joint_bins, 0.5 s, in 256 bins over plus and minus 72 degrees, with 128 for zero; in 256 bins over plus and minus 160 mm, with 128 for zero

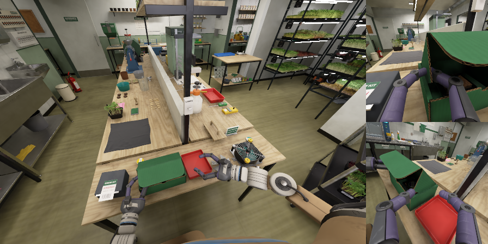R joints -17 37 -8 112 -29 1 108, 372 -191 1047, 67 69 -29, 74 -66 14, 51, tips 0 -34 146, 0 34 146. L joints -11 5 -42 83 30 14 97, 412 96 990, 97 -23 -6, -23 -97 1, 0, tips 0 8 146, 0 -6 145. Torso joints 693. Base. Camera 93 -26 1572, 73 -22 -65, -29 -96 0

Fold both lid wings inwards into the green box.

171 143 112 128 90 123 148 104 128 128 128 128 128 128 128 128 128 128 128 128 128 1 128 127 127 128 127 128 128 128 128 128
